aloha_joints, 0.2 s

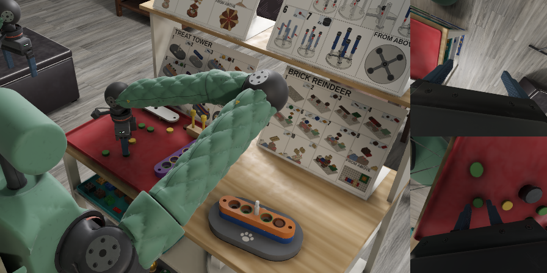R joints 116 16 -106 120 -72 71 -32, 533 123 40, 0 0 -100, 77 64 0, 34. L joints 122 87 -92 119 107 -115 36, 517 552 226, 0 0 -100, 0 100 0, 110. Torso joints 454. Camera -339 -710 989, 68 40 -61, 52 -86 1
[2.137, 1.517, -1.607, 2.079, 1.867, -2.011, 0.626, 1.00, 2.017, 0.282, -1.849, 2.095, -1.262, 1.241, -0.566, 0.31, 0.454]

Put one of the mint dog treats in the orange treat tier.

[2.137, 1.518, -1.607, 2.080, 1.867, -2.011, 0.627, 1.00, 2.003, 0.278, -1.860, 2.101, -1.284, 1.229, -0.555, 0.31, 0.454]
